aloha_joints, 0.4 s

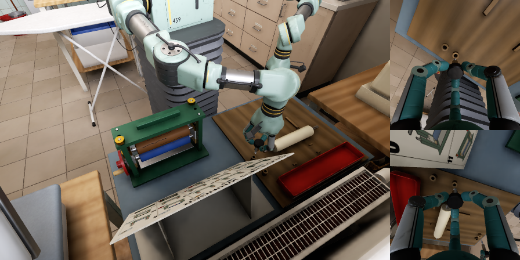R joints 80 6 -87 55 -132 104 36, 607 -31 834, -1 0 -100, -95 33 1, 28, tips 0 -22 145, 19 11 145, -19 11 145. L joints 85 53 -104 121 -129 91 15, 407 247 823, -1 -1 -100, 88 -47 0, 28, tips 0 23 146, 20 -10 146, -19 -10 146. Torso joints 338. Base. Camera 835 -428 1369, -56 35 -75, 55 84 -2
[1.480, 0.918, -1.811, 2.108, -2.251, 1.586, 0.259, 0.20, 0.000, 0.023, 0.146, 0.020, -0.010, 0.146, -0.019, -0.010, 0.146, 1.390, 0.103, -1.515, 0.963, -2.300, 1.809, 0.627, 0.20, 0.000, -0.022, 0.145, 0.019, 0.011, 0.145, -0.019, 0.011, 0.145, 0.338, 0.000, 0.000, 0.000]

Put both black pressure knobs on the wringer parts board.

[1.480, 0.912, -1.810, 2.108, -2.251, 1.588, 0.263, 0.09, 0.000, 0.012, 0.142, 0.009, -0.001, 0.140, -0.010, -0.003, 0.141, 1.390, 0.110, -1.516, 0.972, -2.301, 1.809, 0.628, 0.09, 0.000, -0.010, 0.140, 0.003, 0.002, 0.137, -0.003, 0.001, 0.137, 0.338, 0.000, 0.000, 0.000]
